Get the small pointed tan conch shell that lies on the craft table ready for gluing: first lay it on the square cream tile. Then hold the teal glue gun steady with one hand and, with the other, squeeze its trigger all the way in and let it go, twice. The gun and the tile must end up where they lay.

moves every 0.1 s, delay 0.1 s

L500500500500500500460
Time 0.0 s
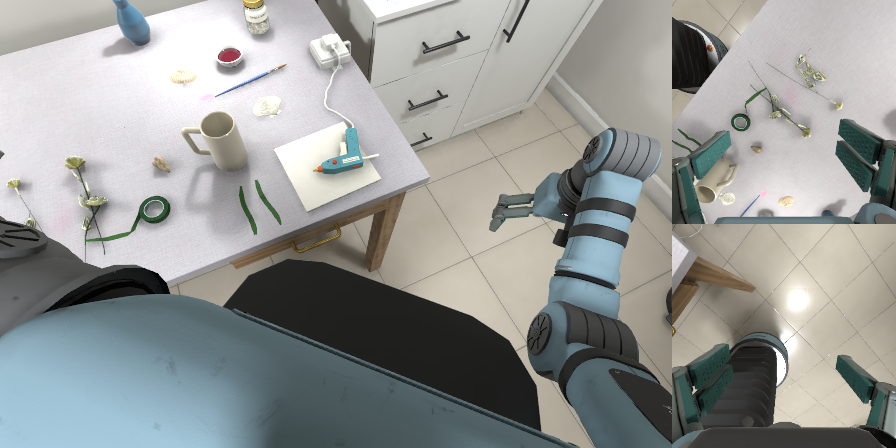C564 R586649316500600500593500464120e565604261 L348618341500600500407500536120e389559297

L502500502500498500460
L506502504500496500460
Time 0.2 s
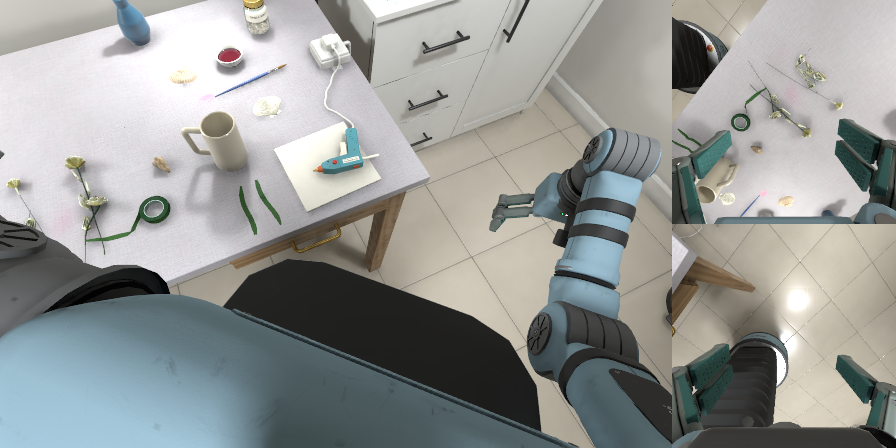C564 R586649316500600500593500464120e565604261 L348618341500600500407500536114e390559298

L511503509500492500460
L515503513500487500462
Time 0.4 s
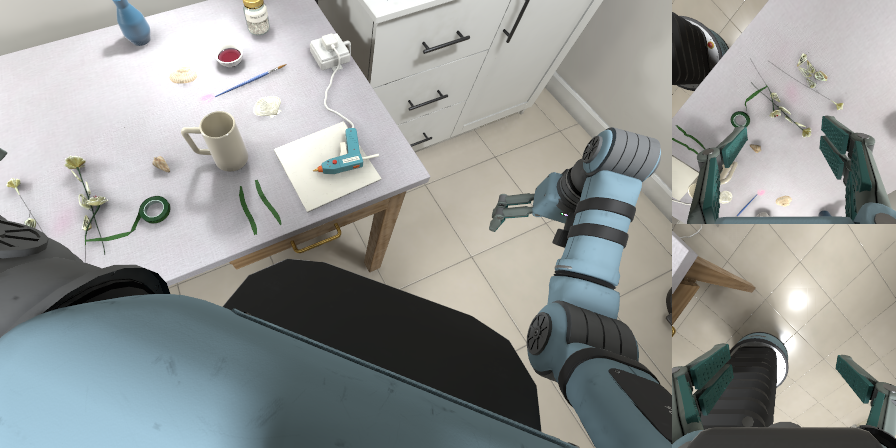C564 R586649316500600500593500464120e565604261 L350618342500600500405500532079e390559298

L519502518500484500500
L522501521500482500500
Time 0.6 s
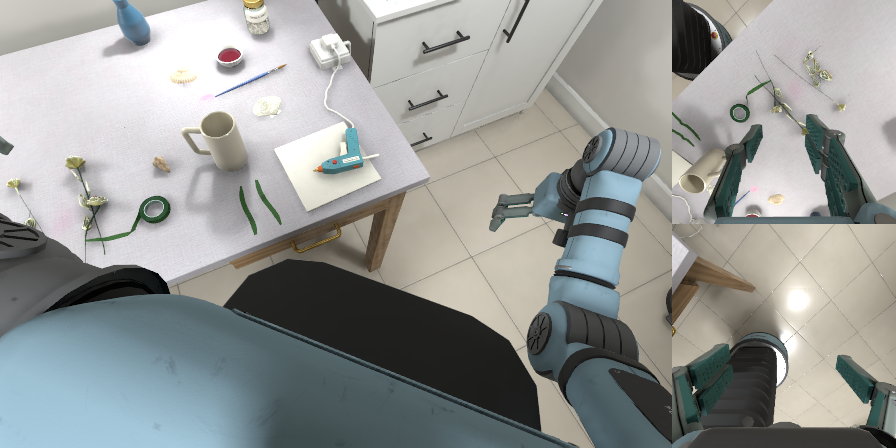C564 R586649316500600500593500464120e565604261 L353619346500600499402500522051e391560298

L524499523501481500500
L524498523502480500500
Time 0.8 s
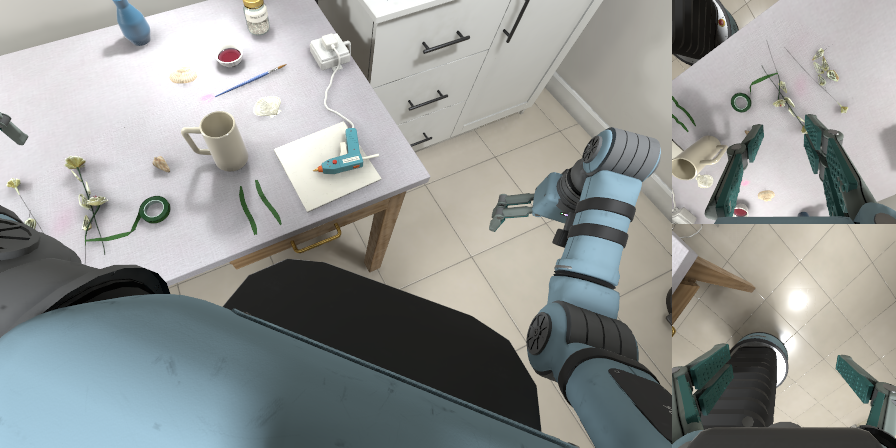C564 R586649316500600500593500464120e565604261 L358619350500600499400500509051e393562301

L523497523502480500500
L523498522502480500500
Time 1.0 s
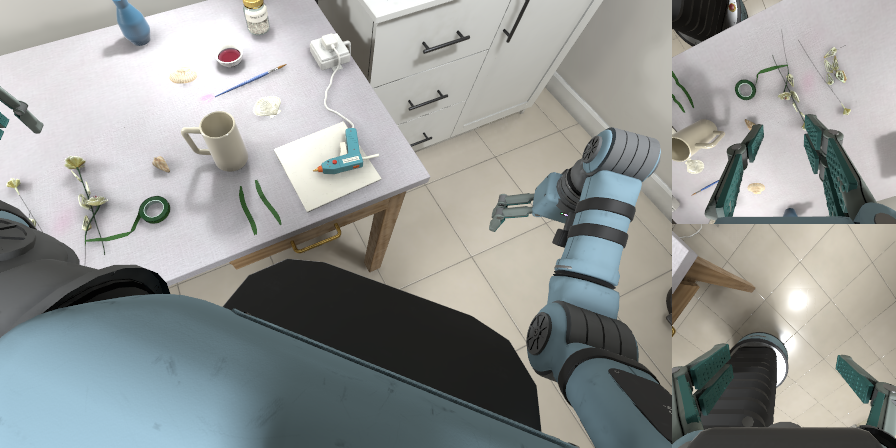C564 R586649316500600500593500464120e565604261 L363618355499600501400499494051e395563303

L525498522502481501500
L526499521502481501500
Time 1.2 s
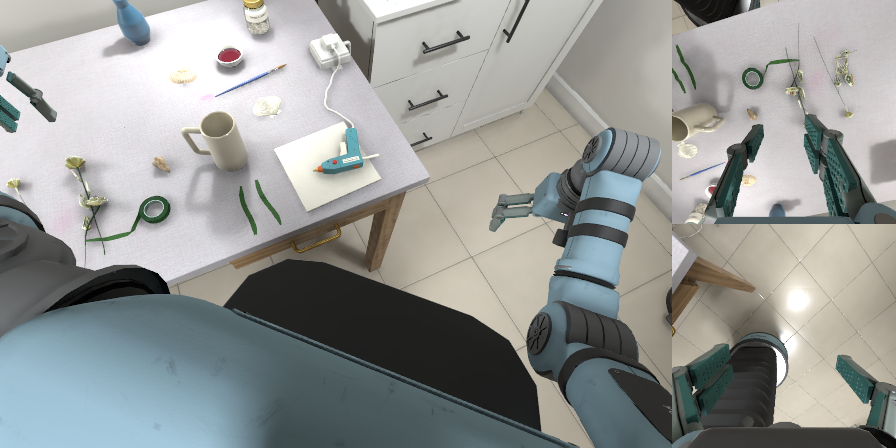C564 R586649316500600500593500464120e565604261 L368618360499600502402499480051e398564306

L525500520502481500500
L526500520502481500500
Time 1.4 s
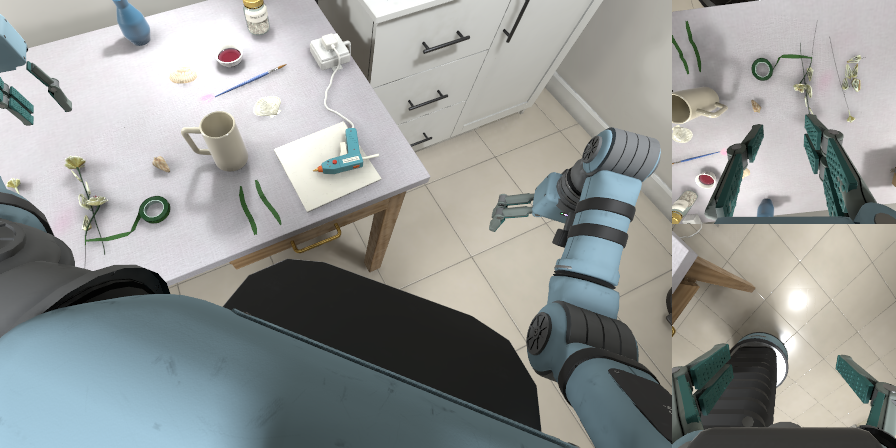C564 R586649316500600500593500464120e565604261 L373618364497600502406498466051e400566308

L526499519502481501500
L527498519502481501500
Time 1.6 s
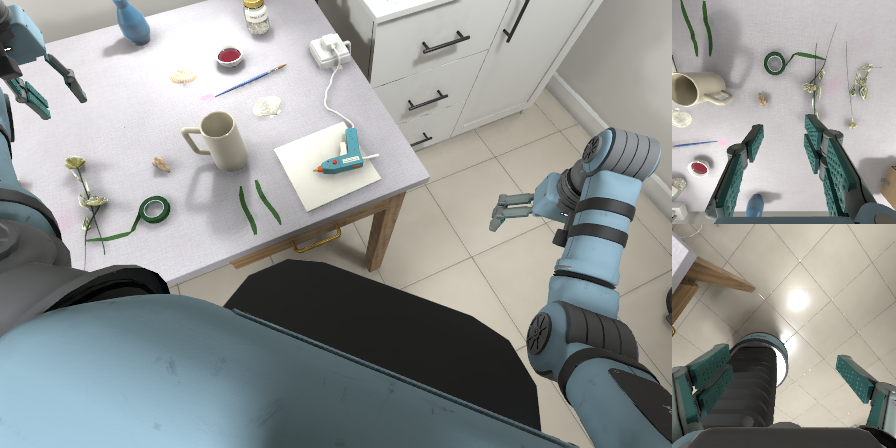C564 R586649316500600500593500464120e565604261 L378618368496600503411498454051e404567311

L526497518503481501500
L524496517503483501500
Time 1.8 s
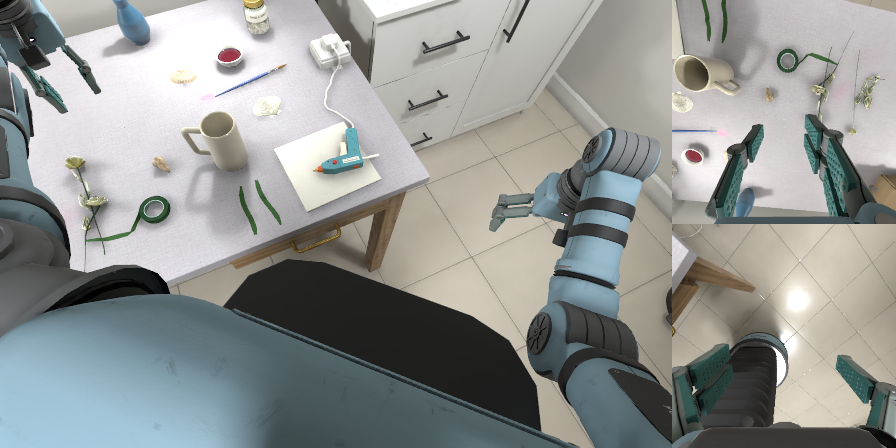C564 R586649316500600500593500464120e565604261 L384617372495600504419498442051e407568313

L519495513503486501500
L513495510502490500500
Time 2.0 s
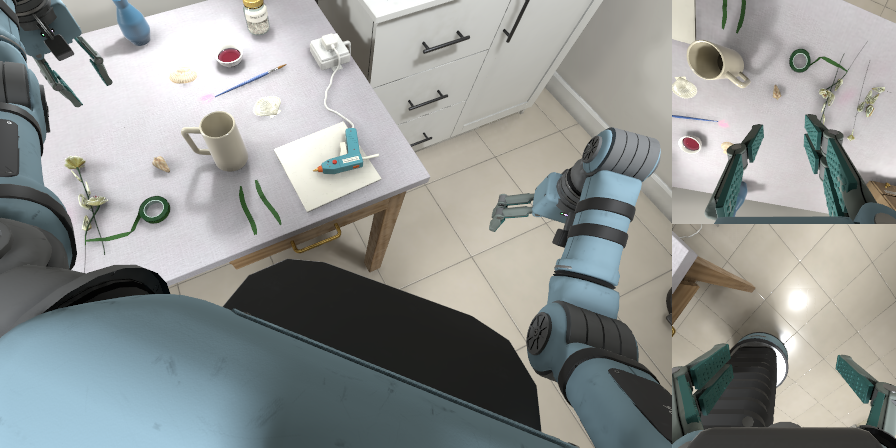C564 R586649316500600500593500464120e565604261 L389616375493600505426498432051e411568315

L507497505502494500500
L503498502
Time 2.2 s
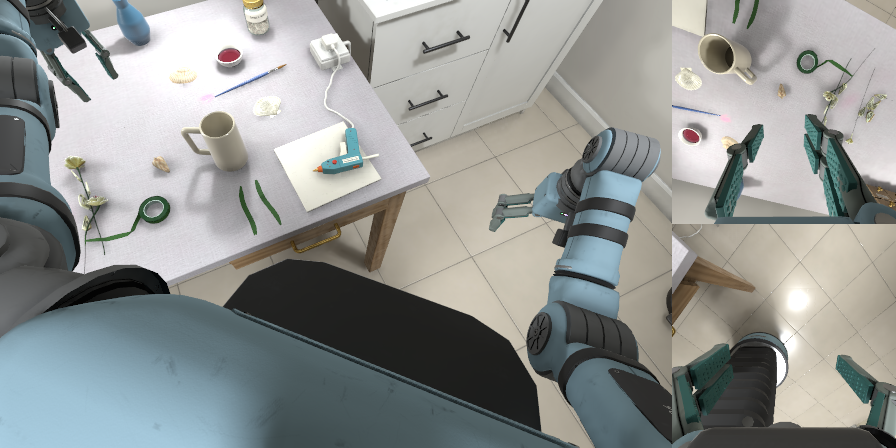C564 R586649316500600500593500464120e565604261 L391615377493600506431499428051e413568317

hold
hold
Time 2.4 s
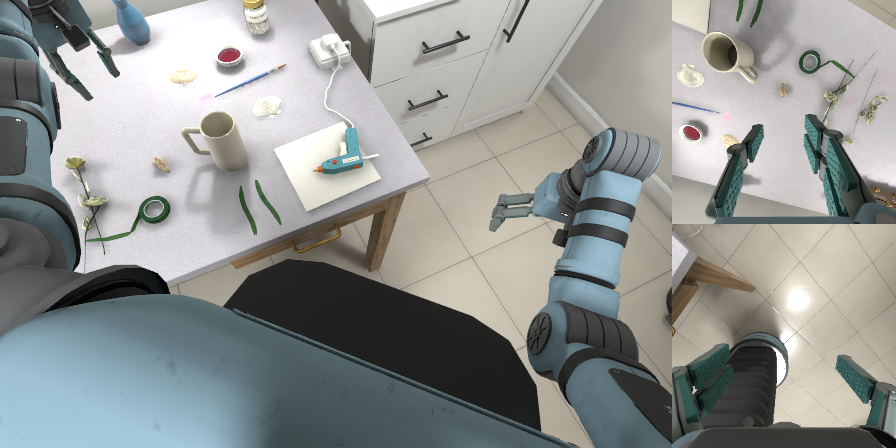C564 R586649316500600500593500464120e565604261 L391615377492599506432499427051e413569317

hold
R500501500 L500502500
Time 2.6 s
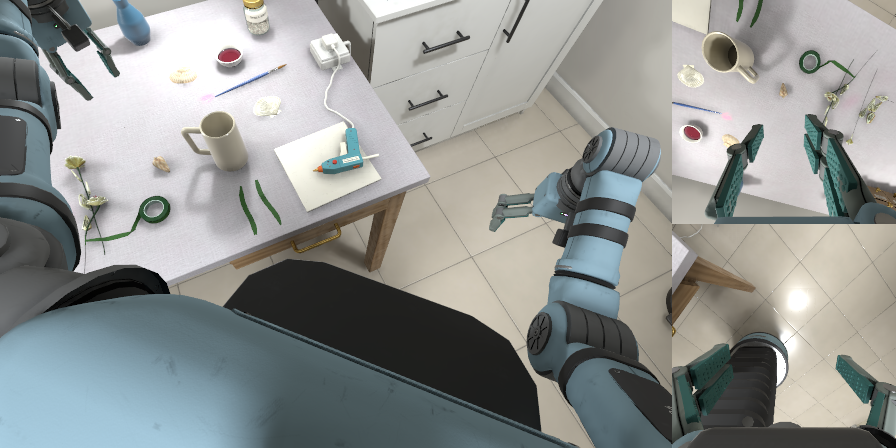C564 R586649316500600500593500464120e565604261 L391615377492599507432500427051e413569317

R500505500e500506500 L500506500e501504501
R500511500e500512500 L500511500e500511501
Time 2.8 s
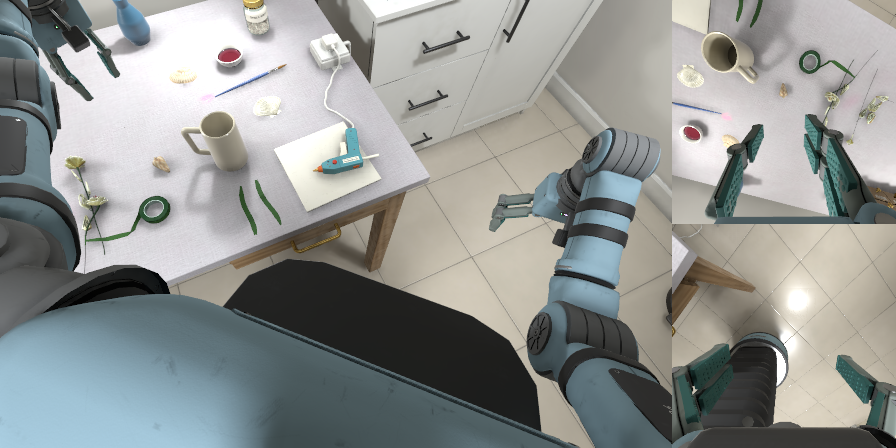C564 R586649316500600500593500464120e565604261 L391616377492600506432499427051e413569317

R500517499e500519500 L500516500e500518500
R500521500e500522500 L500521500e500521500
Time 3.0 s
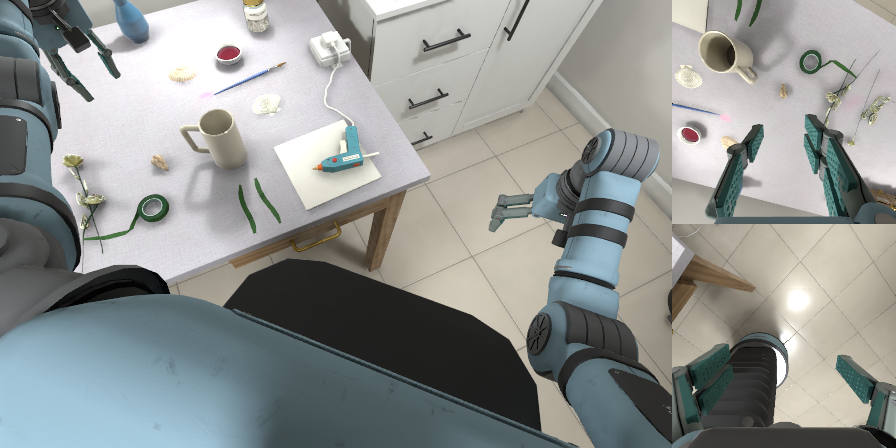C564 R586650316500600500593500464120e565603261 L391616377492600506432500427051e413568317

R500526500e500523499 L500525500e500523500
R500527500e500523499 L500527500e500524500
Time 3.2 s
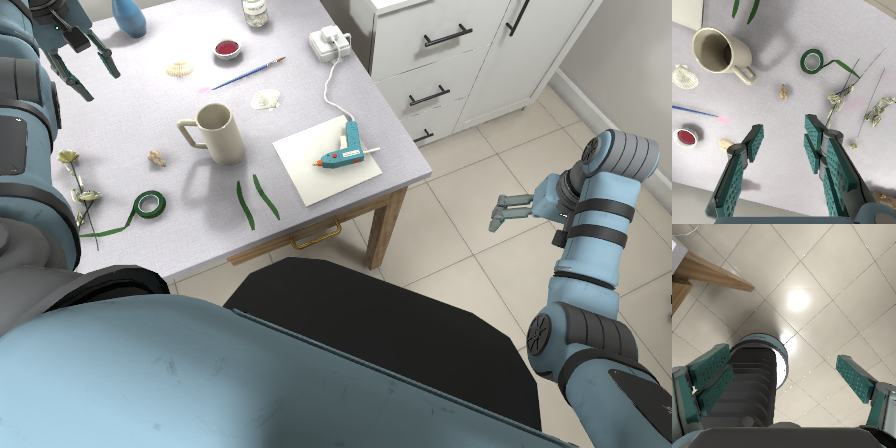C564 R586650316500600500593500464120e565603261 L391616377492600506432500427051e413567317

R501523500e500522500 L500524500e500522500
R501521500e500522500 L500522499e500522500
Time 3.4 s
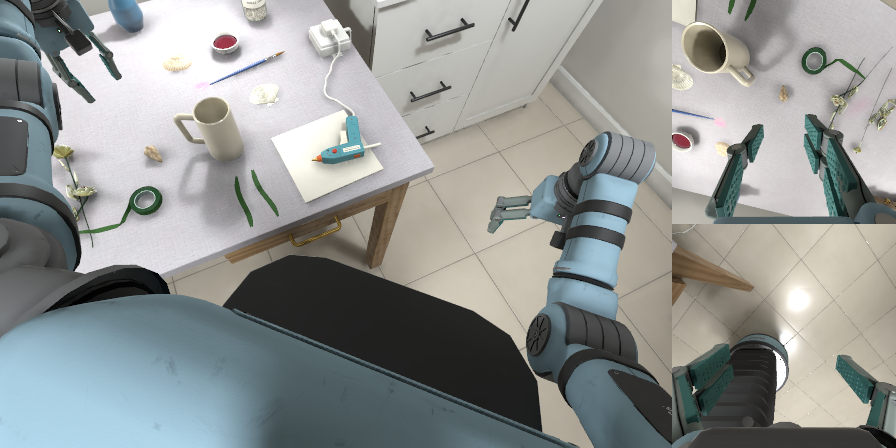C564 R586651316500600500593500464120e565603260 L391617377492600506432500427051e413568317

R500521500e500522500 L500520499e500521500
R500520500e500522500 L500519499e500521500
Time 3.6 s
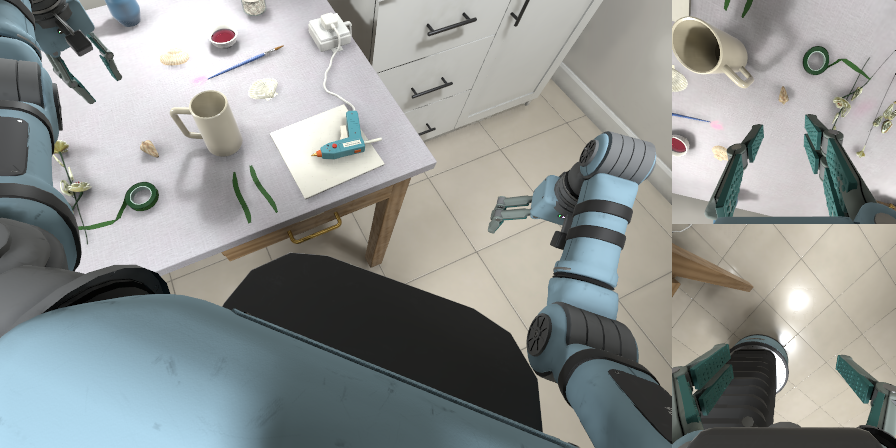C564 R586651316500600500593500464120e565603261 L391617377492600506432499427051e413568317

R500520500e500522500 L500520500e500521500
R500521500e500522500 L501522500e500522500
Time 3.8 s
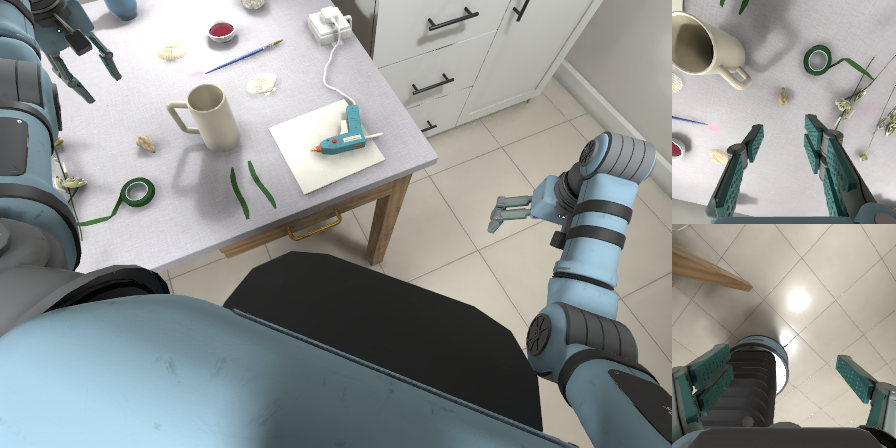C564 R586651316500600500593500464120e565603261 L391617377492599506432499427051e413568317

R500521500e500522500 L501521500e500521500
R500521499e500522500 L500521500e500521500
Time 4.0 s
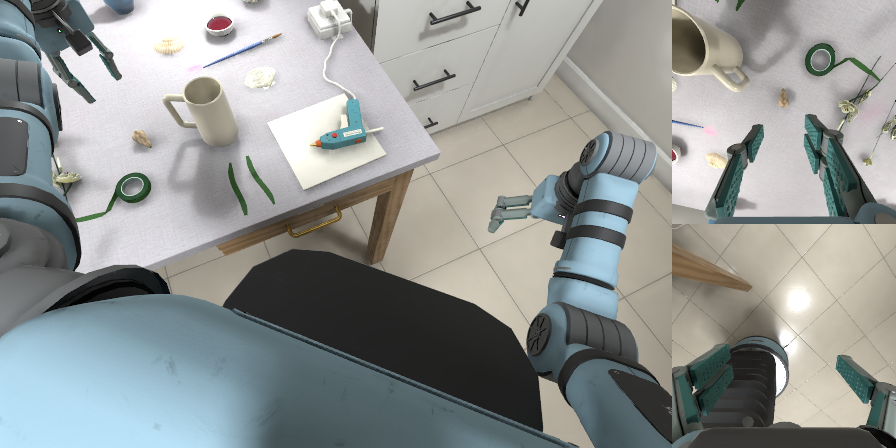C564 R586651316500600500593500464120e565603261 L391617377492599506432500427051e413568317

R500522499e500522500 L500521500e500521500
R500522500e500521500 L500521499e500521500
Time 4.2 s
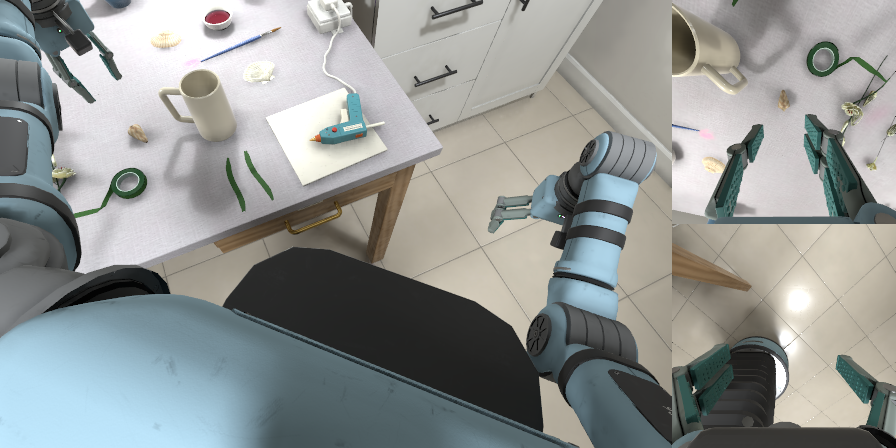C564 R586651315500600500593500464120e565603261 L391617377492599507432500427051e413568317

R500519500e500520500 L500519499e500520500
R500520500e500521500 L500521500e500520500
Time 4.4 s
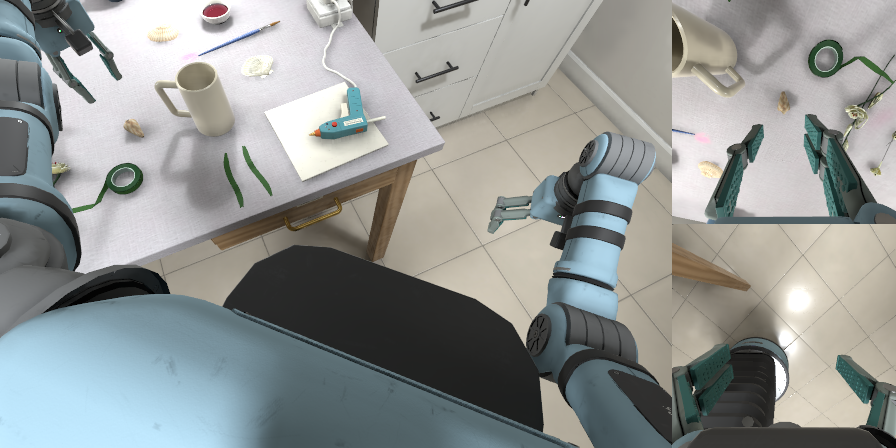C564 R586651316500600500593500464120e565603260 L391617377492600506432499427051e413568317

R500520500e500521500 L500520500e500520501
R500521500e500521500 L500521500e500521500
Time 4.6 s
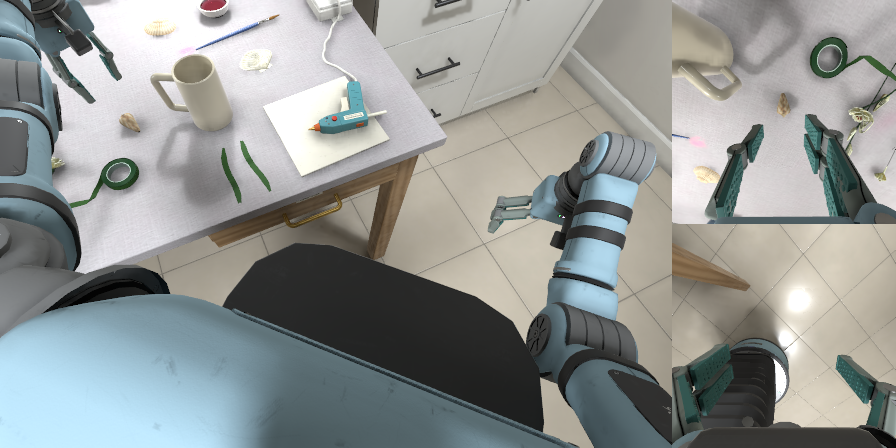C564 R586651316500600500593500464120e565603260 L391617377492600506432500427051e413568317

R500521500e500521500 L500520500e500521500
R500520500e500521500 L500520500e500520500
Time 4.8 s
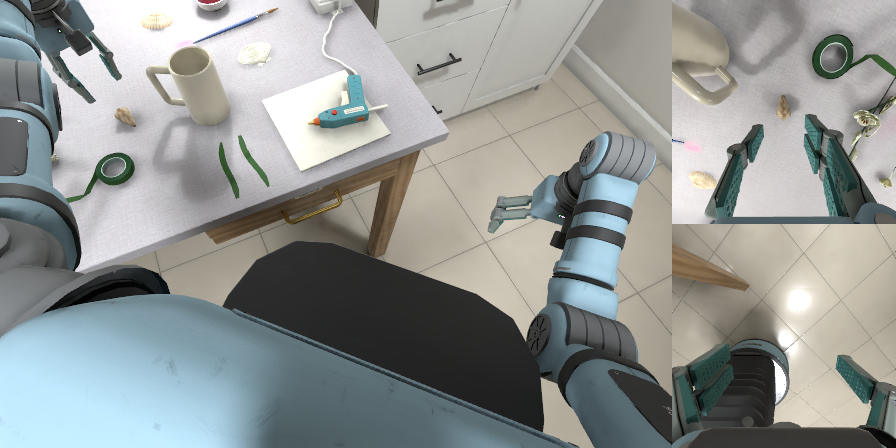C564 R586651316500600500593500464120e565603261 L391617377492599507432500427051e413568317

R500518500e500521500 L500518499e500520500
R500514500e501521501 L500515499e500519501
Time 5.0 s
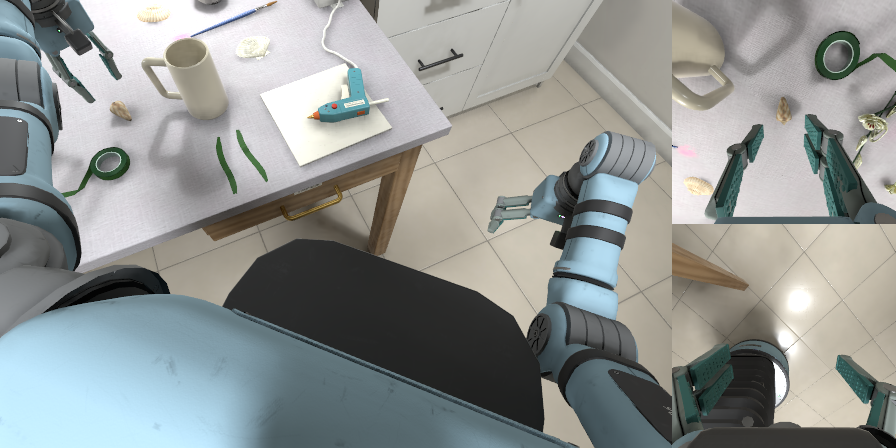C564 R586651316500600500593500464120e565603261 L391617377492599507432500427051e413568317

R500509500e501514501 L500509500e500513501
R500504500 L500503500
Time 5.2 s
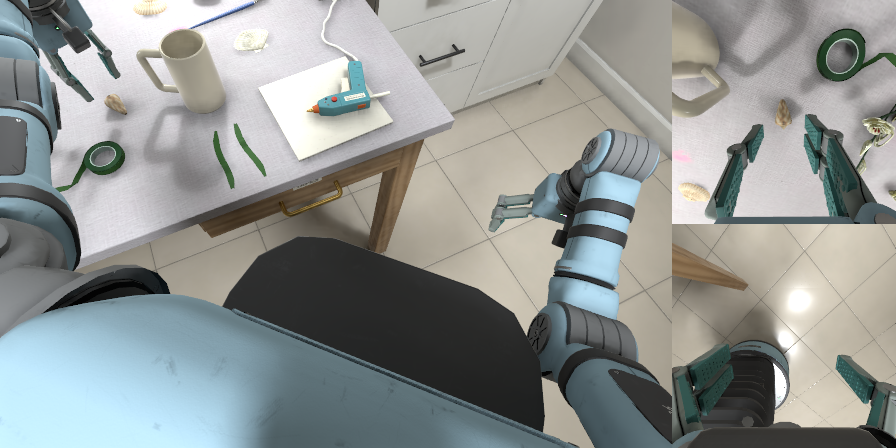C564 R586649316500600500593500464120e565603261 L391615377492600506432499427051e413568317

hold
R500501499
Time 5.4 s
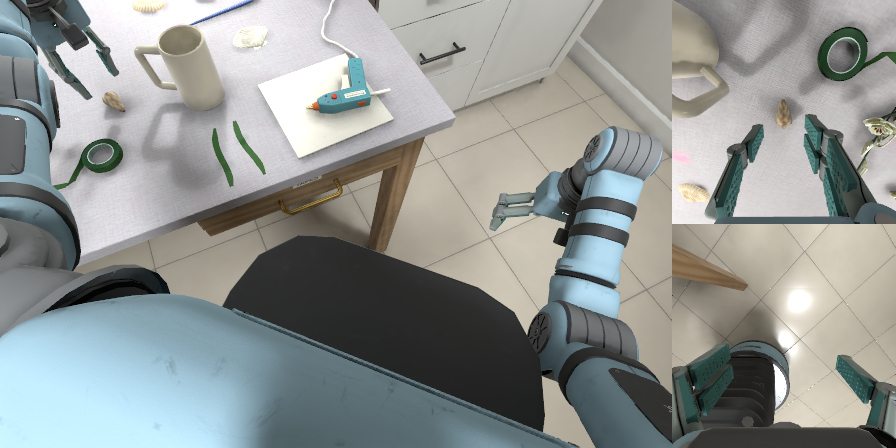C564 R586649316500600500593500464120e565604261 L391615377492599507432500427051e413568317

hold
hold
L500505501
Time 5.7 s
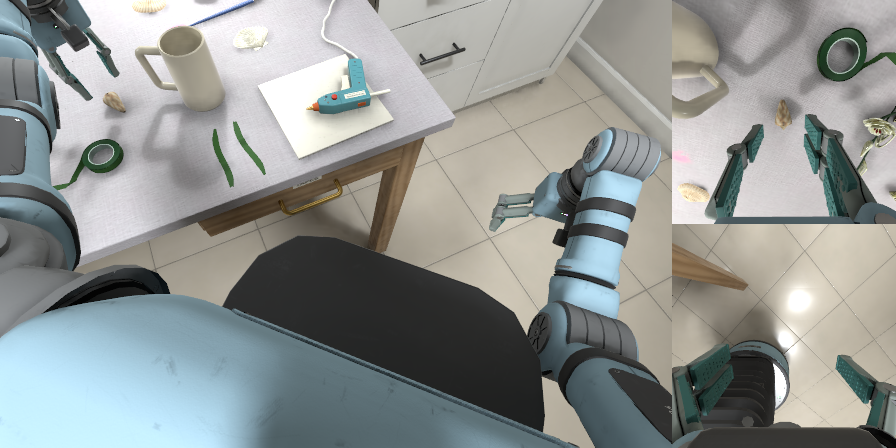C564 R586649316500600500593500464120e565604261 L391615377492599507432500427051e413569317

L500510501
L500517501500499499500
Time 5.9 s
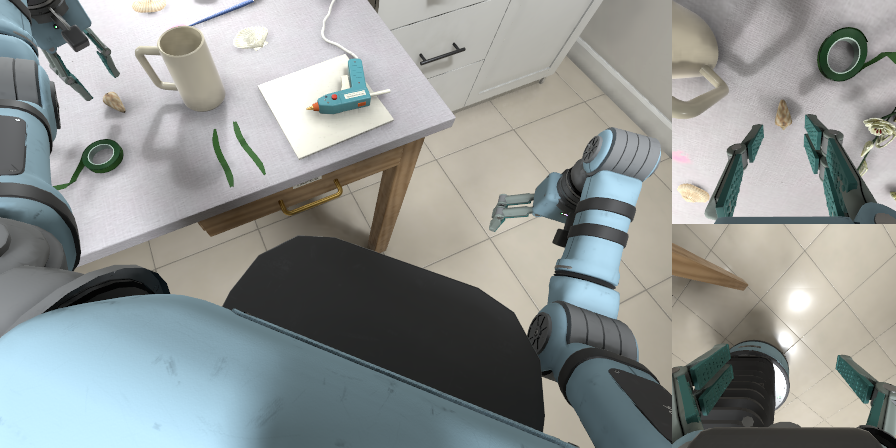C564 R586649316500600500593500464120e565604261 L391616377492600506432500427051e413569317

L499523501
L499525502
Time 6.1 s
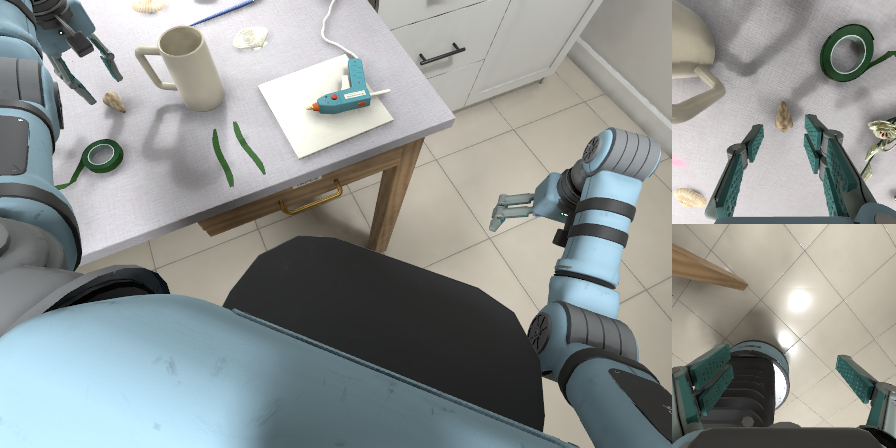C564 R586649316500600500593500464120e565604261 L391619377493600506432500427051e414569317

L499522502
L499516502
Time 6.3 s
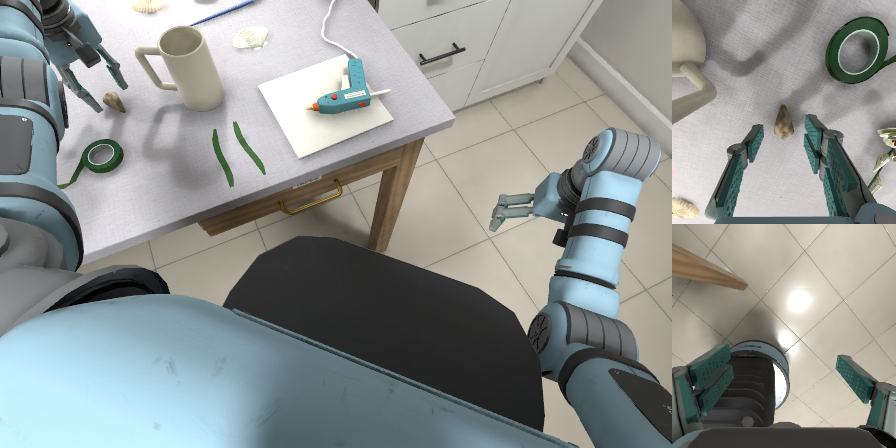C564 R586649316500600500593500464120e565604261 L391624378494600506432500427051e415569318

L499510501
hold
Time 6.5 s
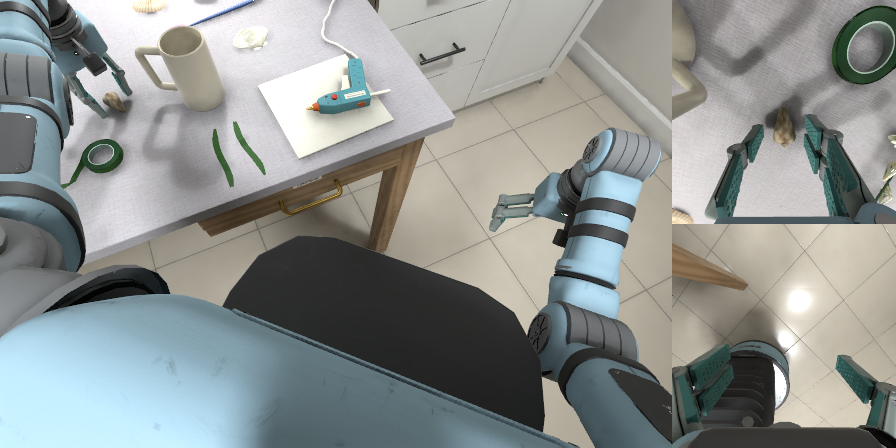C564 R586649316500600500593500464120e565604261 L391628378494600506432500426051e416569318

hold
hold
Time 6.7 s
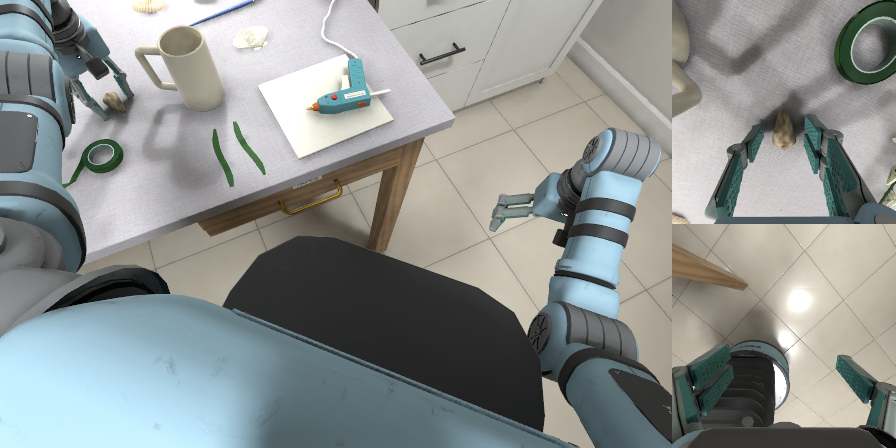C564 R586649316500600500593500464120e565604261 L390629378493600506432500427051e416569319

L500500500500500500488
hold
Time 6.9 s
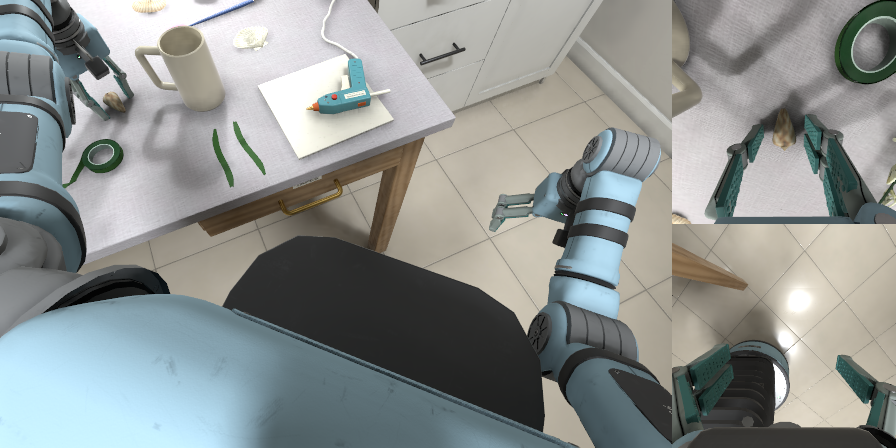C564 R586649316500600500593500464120e565604261 L390629378493600506432500426051e416569318

hold
hold
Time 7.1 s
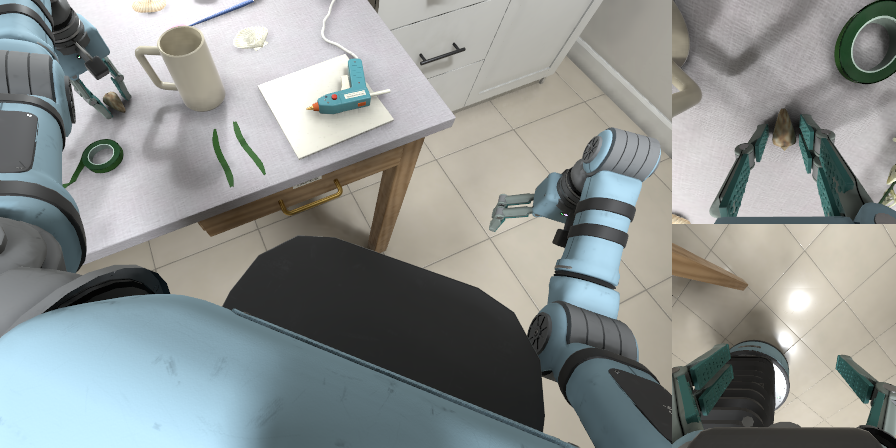C564 R586649316500600500593500464120e565604261 L390629378493600506432500427039e416569319

L500500500500500500485
hold
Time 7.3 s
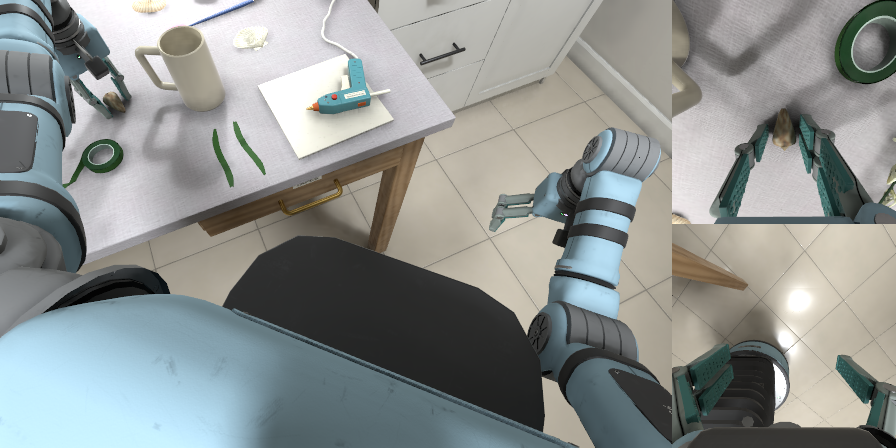C564 R586649316500600500593500464120e565604261 L390629378493600506432500427037e416569319

hold
hold
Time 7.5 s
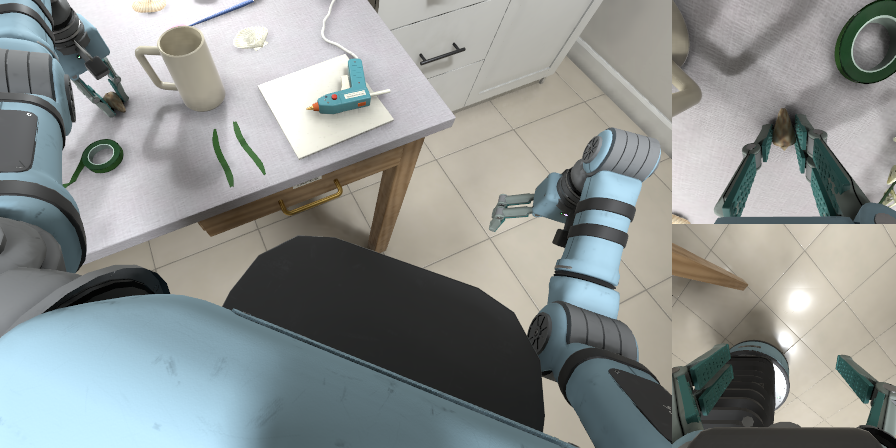C564 R586649316500600500593500464120e565604261 L390629378493600506432500427027e416568319

hold
L500496500500500500497
L500491500
L500485500
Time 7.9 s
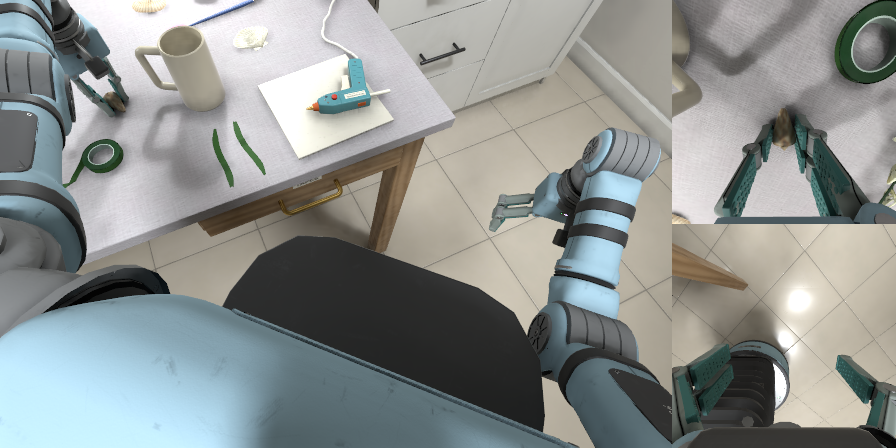C564 R586649316500600500593500464120e565604261 L390629378493600506432500427027e416568319

L500482499
L500483499
